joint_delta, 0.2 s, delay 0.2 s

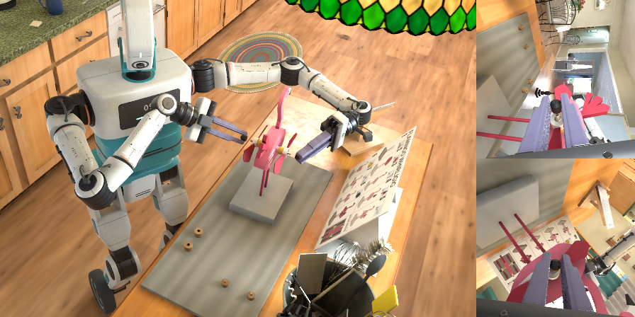R joints 82 7 -66 124 -132 72 -77, 357 196 231, 40 80 -45, -39 60 70, 17. L joints 104 65 -106 61 -7 89 7, 519 304 233, 9 -97 -23, 14 -22 97, 17. Torso joints 346. Base. Camera 1256 -513 1148, -59 47 -66, 55 83 9

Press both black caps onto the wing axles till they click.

R500497498485501491491483 L505519501536494483506483 B500500500
